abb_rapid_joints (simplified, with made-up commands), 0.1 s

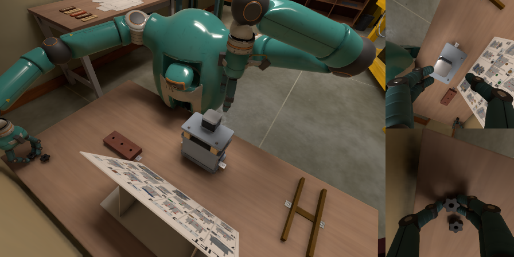R joints 80 58 -76 44 -83 78 -2, 589 -445 20, 1 1 -100, -100 -8 -1, 24, tips 0 -21 146, 12 21 147, -12 20 147. L joints 108 81 -55 122 -56 106 85, 319 220 332, 0 -1 -100, 98 22 0, 60, tips 0 39 145, 12 -38 146, -12 -38 146. Torso joints 475. Base. Camera 760 257 682, -63 -19 -75, -34 94 6
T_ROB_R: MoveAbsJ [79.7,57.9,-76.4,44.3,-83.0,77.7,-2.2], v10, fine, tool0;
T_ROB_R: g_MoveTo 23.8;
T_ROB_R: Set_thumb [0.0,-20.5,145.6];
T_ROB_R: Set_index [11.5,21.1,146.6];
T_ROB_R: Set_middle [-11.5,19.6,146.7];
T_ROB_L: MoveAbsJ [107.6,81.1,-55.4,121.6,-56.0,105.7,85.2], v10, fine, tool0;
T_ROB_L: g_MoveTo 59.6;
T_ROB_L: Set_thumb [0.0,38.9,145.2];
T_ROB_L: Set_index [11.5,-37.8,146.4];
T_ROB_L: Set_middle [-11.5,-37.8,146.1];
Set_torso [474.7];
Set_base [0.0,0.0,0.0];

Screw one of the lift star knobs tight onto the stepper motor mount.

T_ROB_R: g_MoveTo 8.0;
T_ROB_R: Set_thumb [0.0,-10.8,142.2];
T_ROB_R: Set_index [11.5,12.8,143.9];
T_ROB_R: Set_middle [-11.5,13.2,144.1];
T_ROB_L: g_MoveTo 59.4;
T_ROB_L: Set_thumb [0.0,39.4,145.4];
T_ROB_L: Set_index [11.5,-37.5,146.3];
T_ROB_L: Set_middle [-11.5,-37.6,146.1];
Set_base [-0.1,0.1,0.0];
